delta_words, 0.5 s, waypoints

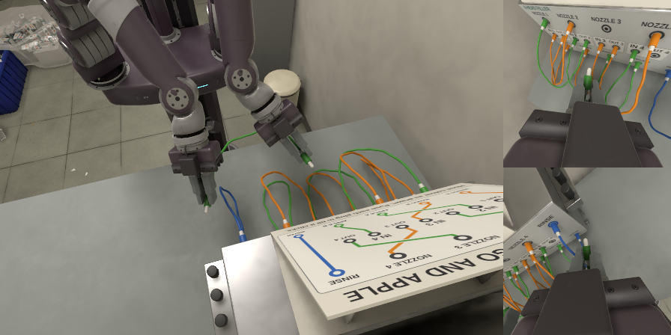R -118 535 230, 12 82 -56, -98 19 8, 14. L 99 521 329, 59 72 -37, -79 42 -44, 14. Base. Camera 1625, -3 87 49, 100 4 0

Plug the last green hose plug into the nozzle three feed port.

R right 130 down 91 near 2 tipnear 1 ccw 17 tipright 3 close 14 L right 66 up 27 away 7 tipaway 4 cw 13 tipright 3 close 14 B500500500
